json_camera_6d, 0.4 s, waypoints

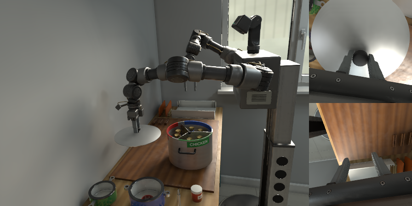R 255 -97 1517, 9 95 31, -97 1 25, 54. L -94 139 1146, 9 95 31, 22 -32 92, 35. Base. Camera 709, -9 -95 -31
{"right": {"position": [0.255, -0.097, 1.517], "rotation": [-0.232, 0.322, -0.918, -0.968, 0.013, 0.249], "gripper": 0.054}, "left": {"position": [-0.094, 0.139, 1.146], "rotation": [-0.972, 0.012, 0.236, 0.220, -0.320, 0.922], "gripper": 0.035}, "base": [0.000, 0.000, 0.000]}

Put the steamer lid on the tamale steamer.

{"right": {"position": [0.256, -0.097, 1.516], "rotation": [-0.233, 0.308, -0.923, -0.969, 0.008, 0.247], "gripper": 0.054}, "left": {"position": [-0.011, 0.096, 1.142], "rotation": [-0.974, 0.009, 0.228, 0.214, -0.318, 0.924], "gripper": 0.025}, "base": [0.000, 0.000, -0.001]}
